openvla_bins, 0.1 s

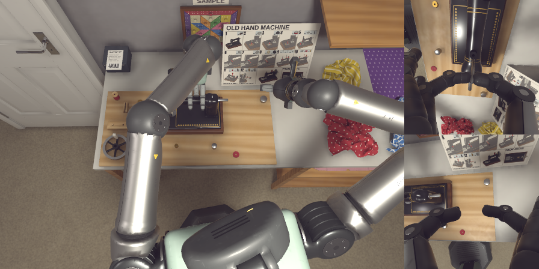R 255 -164 932, -9 -24 97, 100 -1 9, 28, tips 0 -24 129, 23 99 133, 0 22 131, -23 101 131. L -22 -176 1037, 0 37 93, -1 -93 37, 0, tips 0 10 128, 23 -78 145, 0 -7 130, -23 -81 144. Base. Camera 1199, -1 -34 -94

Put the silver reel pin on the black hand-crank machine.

127 128 128 128 128 128 57 128 128 128 128 128 128 128 128 128 128 128 128 128 128 128 128 128 128 0 128 128 128 128 128 128 128 128 128 128 128 128 128 128 128
